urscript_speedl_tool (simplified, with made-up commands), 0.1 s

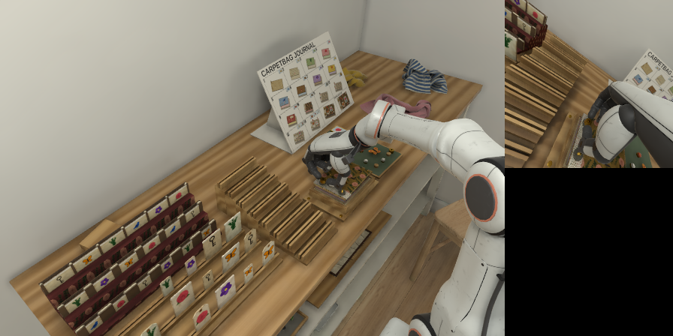R 184 766 836, 1 100 0, -69 0 72, 8, tips 25 45 155, 25 88 157, 9 61 105, -14 57 94, -30 55 84. Base. Camera 1634, -2 65 76, 100 3 0

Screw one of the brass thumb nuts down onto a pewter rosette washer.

speedl(in_tool([0.002, 0.008, 0.003, 0.02, 0.00, -1.16]), a=5)
rq_move(240)
set_thumb([0.000, 0.000, 0.000])
set_index([0.000, 0.000, 0.000])
set_middle([0.000, 0.000, 0.000])
set_ring([0.000, 0.000, 0.000])
set_little([0.000, 0.000, 0.000])
set_base([0.000, 0.000, 0.00])
